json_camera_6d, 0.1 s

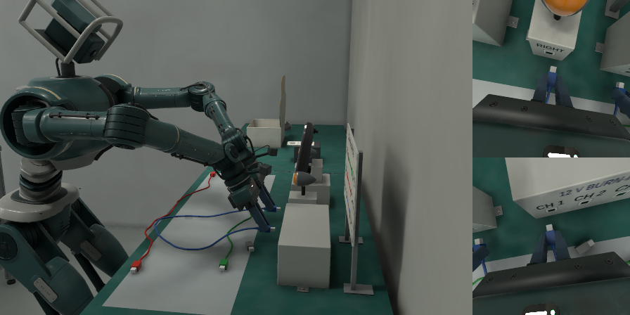R 73 177 1278, 50 86 12, -16 22 -96, 16. L 99 138 1423, 50 86 12, -17 23 -96, 16. Base. Camera 519, -1 -97 -24
{"right": {"position": [0.073, 0.177, 1.278], "rotation": [0.852, -0.460, -0.249, -0.161, 0.223, -0.961], "gripper": 0.016}, "left": {"position": [0.099, 0.138, 1.423], "rotation": [0.848, -0.462, -0.259, -0.168, 0.230, -0.959], "gripper": 0.016}, "base": [0.000, 0.000, 0.000]}

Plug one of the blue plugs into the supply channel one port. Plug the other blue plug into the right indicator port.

{"right": {"position": [0.077, 0.177, 1.274], "rotation": [0.848, -0.465, -0.253, -0.161, 0.228, -0.960], "gripper": 0.000}, "left": {"position": [0.104, 0.137, 1.426], "rotation": [0.849, -0.462, -0.258, -0.167, 0.229, -0.959], "gripper": 0.000}, "base": [0.000, 0.000, 0.000]}
